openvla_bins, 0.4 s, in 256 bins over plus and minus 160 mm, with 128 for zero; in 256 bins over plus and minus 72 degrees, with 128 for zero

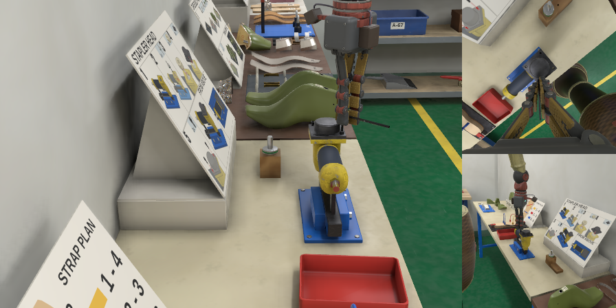R 206 -72 1100, 2 92 39, 67 -30 68, 3. Base. Camera 1355, -3 -92 -39

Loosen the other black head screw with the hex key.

129 124 129 127 77 106 0 128 128 128
